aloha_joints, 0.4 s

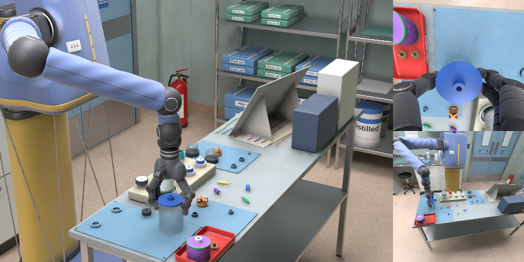R joints 102 46 -121 95 -67 6 -41, 795 -368 51, 0 1 -100, -100 1 0, 76, tips 0 -51 177, 15 47 178, -15 47 178. Torso joints 794. Base. Camera 1766 -1876 1052, -46 80 -38, 87 50 0
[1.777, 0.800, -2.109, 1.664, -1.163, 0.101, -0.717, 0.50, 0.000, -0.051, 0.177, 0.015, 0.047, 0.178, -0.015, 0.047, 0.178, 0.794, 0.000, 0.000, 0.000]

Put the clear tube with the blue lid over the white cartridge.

[1.830, 0.805, -2.109, 1.715, -1.194, 0.120, -0.678, 0.40, 0.000, -0.035, 0.175, 0.015, 0.034, 0.176, -0.015, 0.035, 0.177, 0.794, 0.000, 0.000, 0.000]
